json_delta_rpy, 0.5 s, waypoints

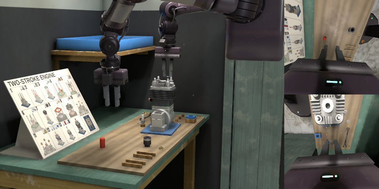R 454 -333 235, 0 0 -100, 100 10 0, 17. L 521 118 183, 0 -11 -99, -100 -5 0, 26. Base. Camera -91 1473 475, 34 -92 -17, -94 -35 0

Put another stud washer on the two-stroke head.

{"right": {"position": {"x": 5.7, "y": 41.8, "z": 57.0}, "rotation": {"roll": 0.0, "pitch": 0.2, "yaw": -1.8}, "grip": 0.12}, "left": {"position": {"x": 0.1, "y": -0.1, "z": 0.4}, "rotation": {"roll": 0.1, "pitch": -0.1, "yaw": 0.0}}, "base": {"forward": 0.0, "left": -0.2, "turn_left": 0.0}}
